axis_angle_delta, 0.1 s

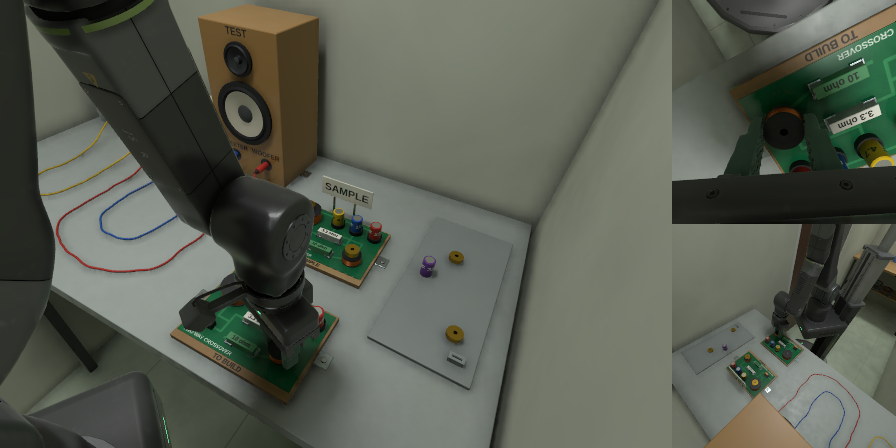R 330 85 847, 1 0 -100, -19 98 0, 34. Base. Camera 243 -175 1310, 40 64 -66, 87 -50 5

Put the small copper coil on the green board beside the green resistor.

position: -0.1 0.0 -0.8; gripper: 0.0
base: 0.0 0.0 0.0
